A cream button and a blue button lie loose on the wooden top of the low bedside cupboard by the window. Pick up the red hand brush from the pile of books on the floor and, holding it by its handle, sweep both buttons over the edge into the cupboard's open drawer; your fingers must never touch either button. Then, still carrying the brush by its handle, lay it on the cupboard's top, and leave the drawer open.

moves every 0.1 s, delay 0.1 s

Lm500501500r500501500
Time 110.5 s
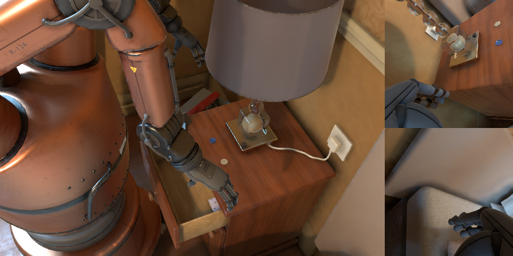C551 R509685353499600500591500459080t513490603i518589604m503590605r489590602e468564360 L495713495500600499409500541080t513510603i518411604m503411605r489410602e474592496

L500502501499496501500
L500505502498490503500t500499500i500501500r500501500
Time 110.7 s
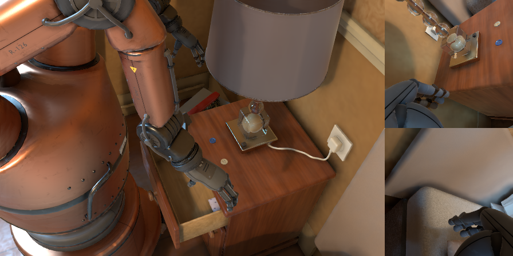C551 R509685353499600500591500459080t513490603i518589604m503590605r489590602e468564360 L495713496499600499408500539080t513510603i518411604m503411605r489411602e474592497

L500509503496484505500t500496501i500502501m500501500r500501500
L499512503494478506500t500486503i500508502m500505500r500501500
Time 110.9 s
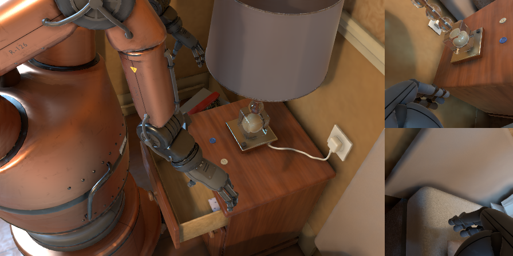C551 R509685353499600500591500459080t513490603i518589604m503590605r489590602e468564360 L495715496496600496404497528080t513509604i518412605m503411605r489411602e474593497

L499514504493474506500t500489503i500507502r500501500
L499514505492473506500t500498501i500502501m500501500r500501500
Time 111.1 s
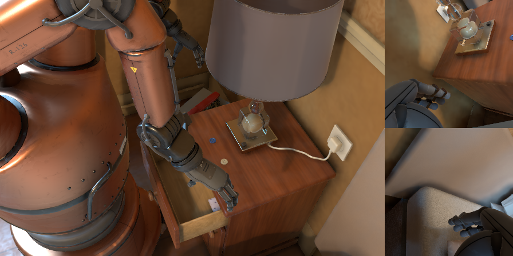C551 R509685353499600500591500459080t513490603i518589604m503590605r489590602e468564360 L495718497492599490401493509071t513500606i518418606m503415605r490412602e473596497

L499514505492473505500t500506499i500498499m500501500r500503500
L498514505492474505500m500501500r500501500
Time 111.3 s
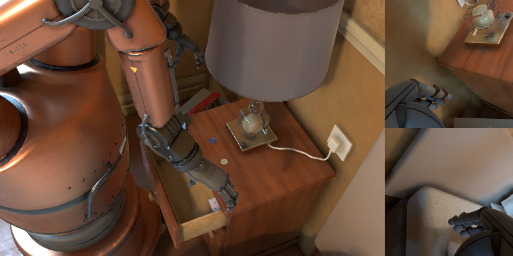C551 R509685353499600500591500459080t513490603i518589604m503590605r489590602e468564360 L494721498491598482401489490074t513502606i518417606m503415605r490413602e473598498

L498514505491474504500t500499500i500499500r500503500
L498514505491473502500t500487502i500506502m500504501r500504500
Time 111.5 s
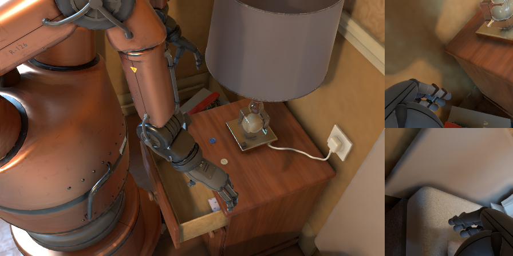C551 R509685353499600500591500459080t513490603i518589604m503590605r489590602e468564360 L494724498492596474405485472076t513505605i518416605m503416605r490414602e472601499

L497514505491473501500t500496501i500504501m500502500
L498514505491474501500t500485501i500511501m500505500r500503500
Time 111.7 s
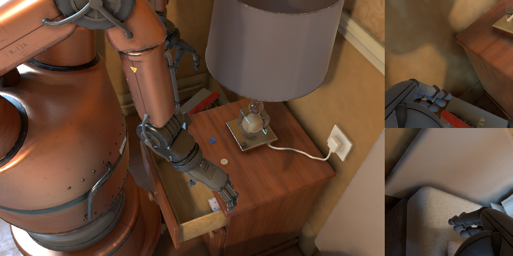C551 R509685353499600500591500459080t513490603i518589604m503590605r489590602e468564360 L494727499497594466413481455065t513497606i518420607m503418606r490417602e470604500

L497514504491474500500t500505498i500498498m500501499
L497514504491473499500t500505498i500494498m500501500r500502500
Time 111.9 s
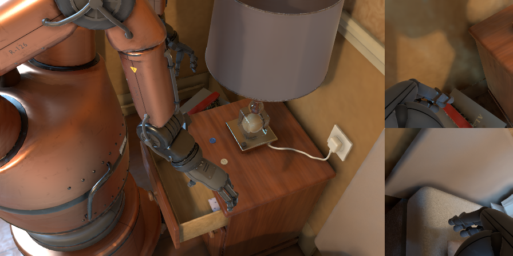C551 R509685353499600500591500459080t513490603i518589604m503590605r489590602e468564360 L494730500504591460423477440057t513493607i517427608m503420605r490418602e468607501

L497514504491473498500t500508498i500491497r500502500
L497514504491473497500t500502499i500494498m500502500r500503500
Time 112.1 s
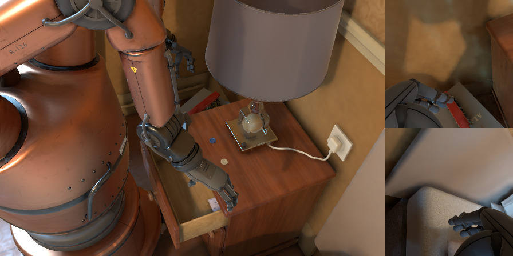C551 R509685353499600500591500459080t513490603i518589604m503590605r489590602e468564360 L493733500514588455437473428066t513500605i517422607m503420605r490420602e465611501

L497514504492473496500i500495498
L496514503492474496500t500498500i500493498m500501500
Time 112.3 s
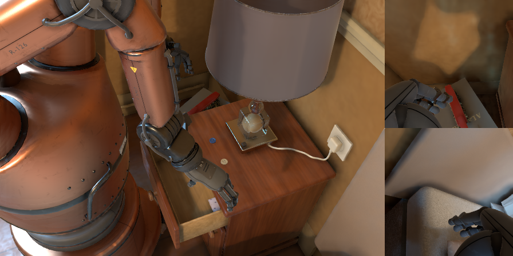C551 R509685353499600500591500459080t513490603i518589604m503590605r489590602e468564360 L493736501525585454452470418066t513500605i517421607m503421605r490421602e462615502

L496514503492474495500t500486500i500501500m500504500r500501500
L496513503493473495500t500497500i500497498m500503500r500502500
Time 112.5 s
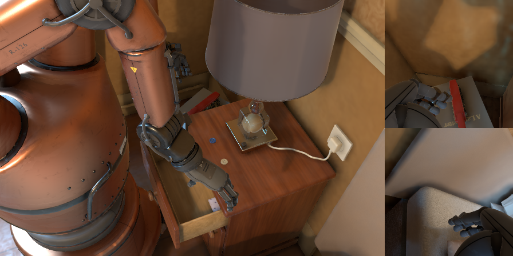C551 R509685353499600500591500459080t513490603i518589604m503590605r489590602e468564360 L493739502537581454467465412062t513496605i517421607m503422605r490422602e459619503

L496513502494473494500i500504498r500502500
L497514502494473494500t500503500m500502500r500503500
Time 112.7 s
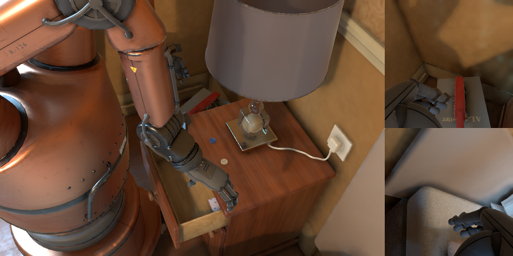C551 R509685353499600500591500459080t513490603i518589604m503590605r489590602e468564360 L492742503549577459484462409058t513494605i517422607m504424605r490423602e456623502

L496514502495473493500
L497514501495473493500t500490500i500496501m500504500r500502500
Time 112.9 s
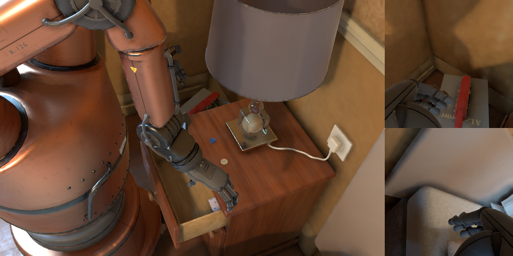C551 R509685353499600500591500459080t513490603i518589604m503590605r489590602e468564360 L492745503560573467501459409057t513495605i517425605m504425605r490425602e454627502

L497514501496473493500t501479498i500503502m500507500r500502500
L497513501497473492500t500497500i500505500m500501500r500503500
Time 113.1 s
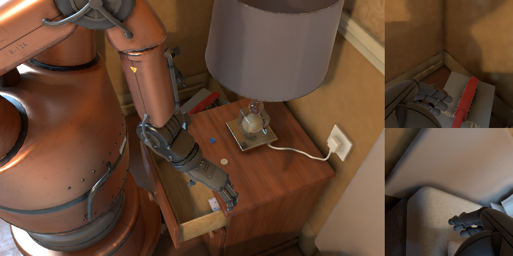C551 R509685353499600500591500459080t513490603i518589604m503590605r489590602e468564360 L492748504569569478516455412048t513486605i517422607m504429605r490426602e452632501

L497514500497473492500t501491498i500514498m500505499
L497514500498473492500t500510500i501503498m500499500r500503500
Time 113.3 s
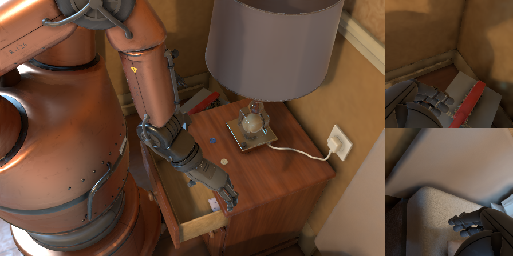C551 R509685353499600500591500459080t513490603i518589604m503590605r489590602e468564360 L491751505576564491531452418041t513484604i517430606m504430605r490427602e449637499

L498513500499473492500
L498513500499473492500t499506501i500499500m500501501r500504500
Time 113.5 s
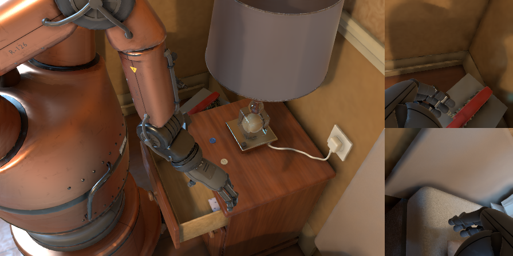C551 R509685353499600500591500459080t513490603i518589604m503590605r489590602e468564360 L491754505580559506544449426045t513488604i518431605m504430605r490429602e447642497

L499512500500476493500t500503500i500499500m500501500r500501500
L499510499500481494500t500501500
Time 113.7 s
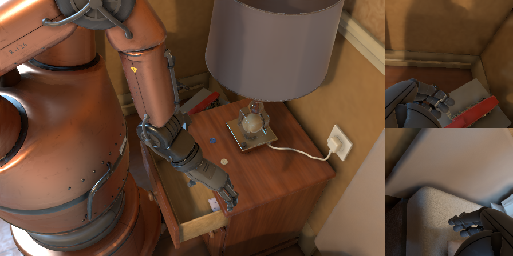C551 R509685353499600500591500459080t513490603i518589604m503590605r489590602e468564360 L491756506581555521554446436046t513490605i518431605m504431605r490431602e446648494

L500505499500488496500m500499500
L500502500
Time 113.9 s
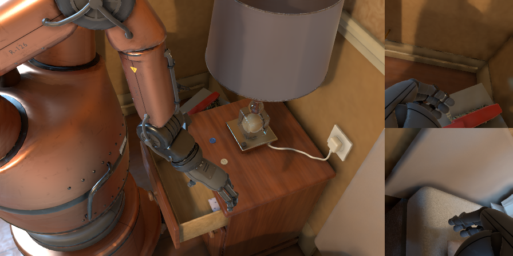C551 R509685353499600500591500459080t513490603i518589604m503590605r489590602e468564360 L491757506580552529558444441047t513491604i518430605m504431605r490430602e446650492

hold
hold
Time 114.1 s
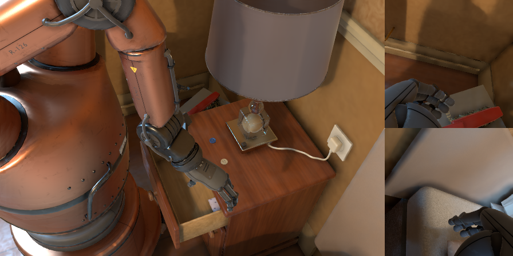C551 R509685353499600500591500459080t513490603i518589604m503590605r489590602e468564360 L491758506580552530559444442048t513491604i518430605m504430605r490430602e446651492

hold
R500502500 L500502500
R500508500e500508500 L500508500e499509500
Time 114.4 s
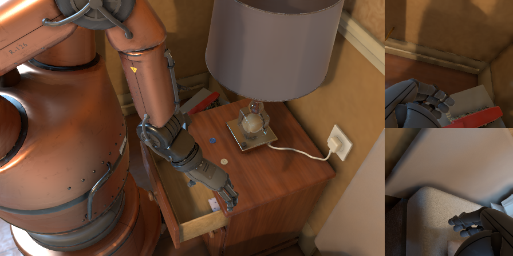C551 R509685353499600500591500459080t513490603i518589604m503590605r489590602e468564360 L491758506580552530559444442048t513491604i518430605m504430605r490430602e446651491

R500516500e500516500 L500516500e499517500
R499523500e501523499 L500523499e500523499
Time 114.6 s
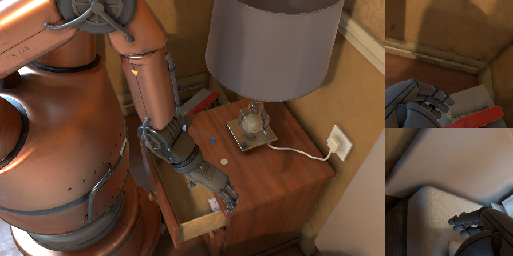C551 R509689353499600500591500459080t513490603i518589604m503590605r489590602e469568360 L491762506580552530559444442048t513491604i518430605m504430605r490430602e446655491

R499525500e502525499 L500525500e501525497
R500523499e501523500 L500523500e500523498
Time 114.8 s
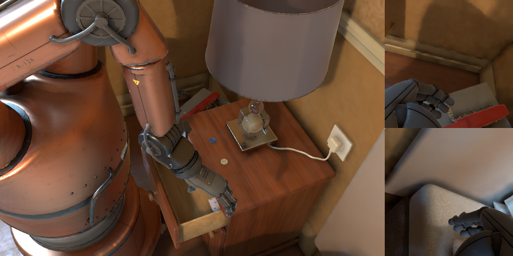C551 R508694353499600500591501459080t513490603i518589604m503590605r489590602e469573360 L491767506580552530559444442048t513491604i518430605m504430605r490430602e446660491

R500520499e500521500 L500520500e500521500
R500519500e499520500 L499519500e500520501
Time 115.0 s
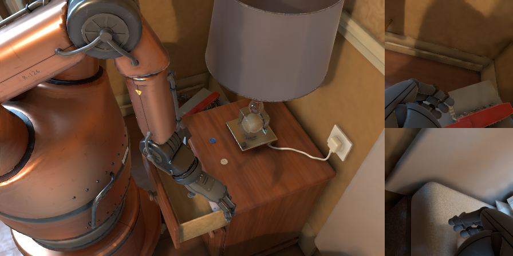C551 R509699353499600500591500460080t513490603i518589604m503590605r489590602e469578360 L491772506580552530559444441048t513491604i518430605m504430605r490430602e446664491

R500520500e500521500 L499520500e500521500
R500519500e500520500 L500520500e500520500
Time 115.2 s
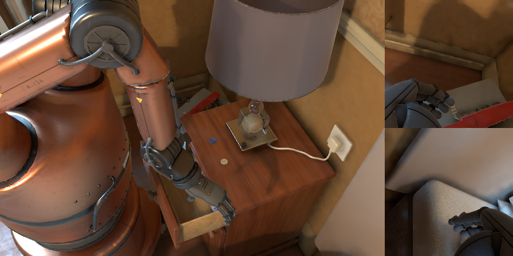C551 R509703353499600500591500460080t513490603i518589604m503590605r489590602e469582360 L491776506580552530559444441048t513491604i518430605m504430605r490430602e446669491

R500515500e498516500 L500515500e500517503
R500507500e497508500 L500507500e499509504
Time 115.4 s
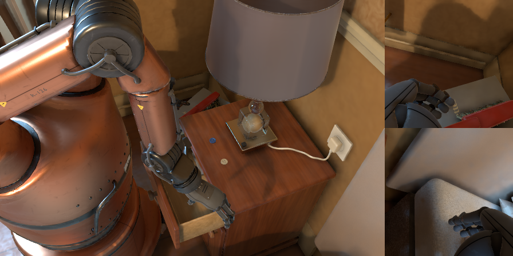C551 R509707353499600500591500459080t513490603i518589604m503590605r489590602e469586360 L491780506580552530559444442048t513491604i518430605m504430605r490430602e446673491

hold
hold
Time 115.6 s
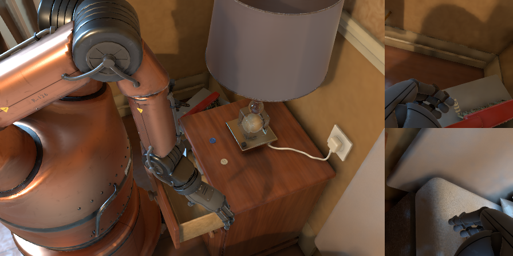C551 R509707353499600500591500459080t513490603i518589604m503590605r489590602e468586360 L491780506580552530559444442048t513491604i518430605m504430605r490430602e446673492

hold
hold
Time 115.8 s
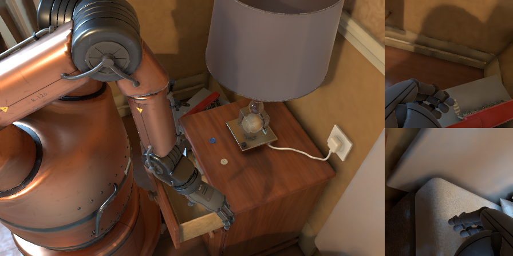C551 R509707353499600500591500459080t513490603i518589604m503590605r489590602e468586360 L491780506580552530559444442048t513491604i518430605m504430605r490430602e446673492

L503512500t500499500r500502500
R499500500 L506524501t500494500i500503500m500502500r500503500
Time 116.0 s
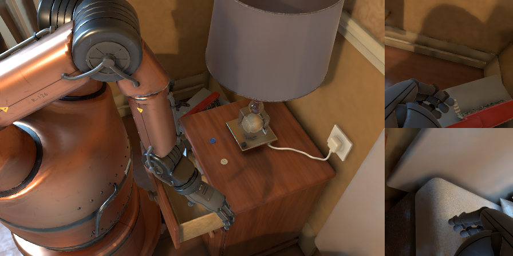C551 R509707353499600500591500459080t513490603i518589604m503590605r489590602e468586360 L491782506580552530559444441048t513491604i518430605m504430605r490430602e446675490

L508529500501499500500t500497500i500504500m500504500r500503500
L507527500t500494500i500504500m500502500r500504500
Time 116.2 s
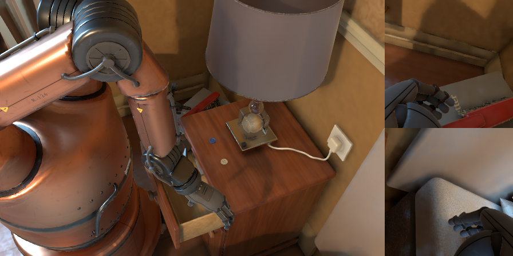C551 R508707353499600500591500459080t513490603i518589604m503590605r489590602e468586360 L493788506580552530559444441042t513487604i518433605m504432605r490433602e448680485

L506524499t500498500i500503500m500504500
L505521498t500495500i500503500m500502500r500503500
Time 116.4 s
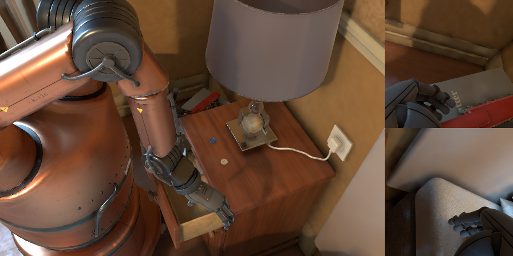C551 R508707353499600500591500459080t513490603i518589604m503590605r489590602e468586360 L494794506580552531559444441039t513485604i518435605m504433605r490435602e450685480

L503516497t500499500m500503500
L502511498t500493499i500504499m500502499
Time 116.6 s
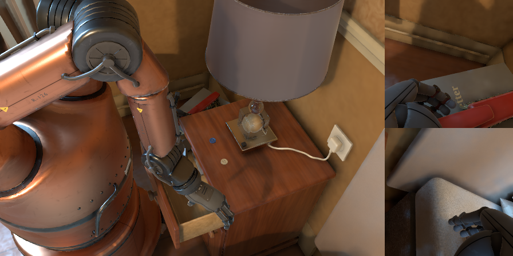C551 R508707353499600500591500459080t513490603i518589604m503590605r489590602e468586360 L495798506580552531559444441035t513484605i518436605m504435605r490436602e451689475

L501506499t500501500i500501500m500502500
hold
